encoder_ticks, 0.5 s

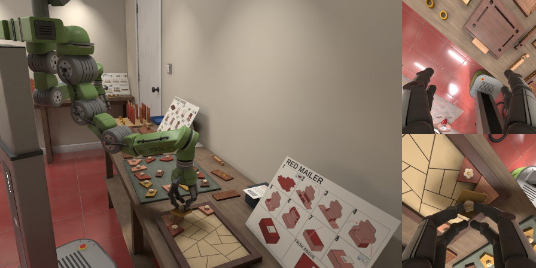R joints 70 14 32 62 128 138 -61, 245 -655 81, 0 1 -100, -48 88 1, 16, tips 18 -16 146, 18 16 147, -18 9 144, -18 -9 145. L joints 35 -2 84 30 60 -148 135, 459 461 210, 0 0 -100, 34 -94 0, 126, tips 18 74 147, 18 -74 147, -18 -74 147, -18 74 147. Torso joints 745. Base. Camera -355 -1323 640, 68 67 -30, 71 -70 4
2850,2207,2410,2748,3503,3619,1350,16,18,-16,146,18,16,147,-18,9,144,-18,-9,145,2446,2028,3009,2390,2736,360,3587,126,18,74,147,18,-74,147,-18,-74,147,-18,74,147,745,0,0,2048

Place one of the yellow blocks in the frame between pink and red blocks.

2867,2246,2363,2717,3563,3532,1301,1,18,-11,145,18,10,144,-18,10,144,-18,-9,145,2445,2027,3009,2390,2735,360,3587,126,18,74,147,18,-74,147,-18,-74,147,-18,74,147,745,0,0,2048
